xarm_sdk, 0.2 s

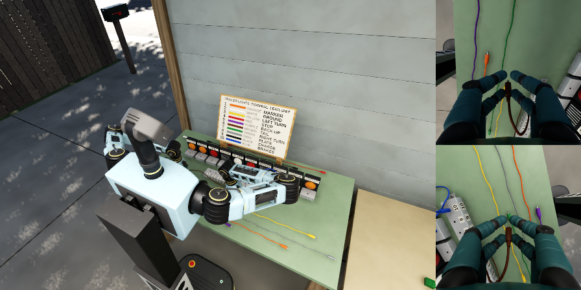R 350 -161 143, 2 -20 -98, -95 31 -8, 3, tips 19 -10 131, 19 10 131, -19 12 132, -19 -11 132. L 365 214 145, 7 4 -100, 98 21 8, 4, tips 19 10 131, 19 -10 131, -19 -12 132, -19 12 132. Base. Camera -274 -496 1154, 62 42 -66, 49 -87 -9
right.set_servo_cartesian([350.0, -161.4, 143.1, -175.3, -10.4, -108.8])
right.set_gripper_position(24)
right.move_thumb(18.6, -9.8, 131.2)
right.move_index(18.6, 9.5, 130.9)
right.move_middle(-18.6, 11.8, 131.7)
right.move_ring(-18.6, -11.3, 131.5)
left.set_servo_cartesian([365.2, 214.1, 145.1, 175.4, -1.5, 102.0])
left.set_gripper_position(29)
left.move_thumb(18.6, 10.3, 131.3)
left.move_index(18.6, -9.7, 130.8)
left.move_middle(-18.6, -11.8, 131.7)
left.move_ring(-18.6, 11.7, 131.6)
base.move(0.0, 0.0, 0.0)

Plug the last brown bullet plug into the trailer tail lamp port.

right.set_servo_cartesian([365.5, -137.9, 144.3, -176.5, 0.6, -110.9])
right.set_gripper_position(29)
right.move_thumb(18.6, -10.4, 130.7)
right.move_index(18.6, 9.8, 131.0)
right.move_middle(-18.6, -10.0, 120.7)
right.move_ring(-18.6, 8.7, 121.5)
left.set_servo_cartesian([393.5, 203.2, 147.5, 175.7, 10.0, 106.3])
left.set_gripper_position(26)
left.move_thumb(18.6, 10.0, 130.6)
left.move_index(18.6, -9.7, 130.6)
left.move_middle(-18.6, 6.6, 123.2)
left.move_ring(-18.6, -5.5, 124.5)
base.move(-0.1, -0.1, 0.0)
